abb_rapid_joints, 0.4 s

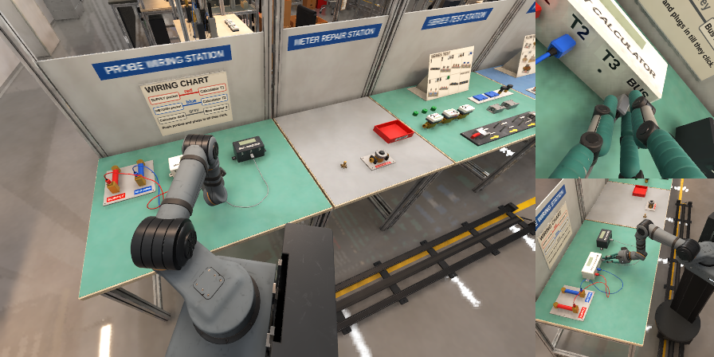R joints 28 57 83 104 0 -85 112, 356 -600 53, 45 -79 -42, 20 -37 91, 18. Torso joints 882. Base. Camera -50 94 861, 10 -64 -76, -99 -15 0
MoveAbsJ [28.0,57.4,82.5,104.3,0.1,-84.5,111.9], vmax, fine, tool0;
g_MoveTo 17.8;
Set_torso [881.8];
Set_base [0.0,0.0,0.0];

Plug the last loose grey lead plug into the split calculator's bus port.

MoveAbsJ [28.9,55.0,83.1,100.7,0.0,-81.4,112.0], vmax, fine, tool0;
g_MoveTo 8.2;
Set_base [-0.1,0.0,0.0];
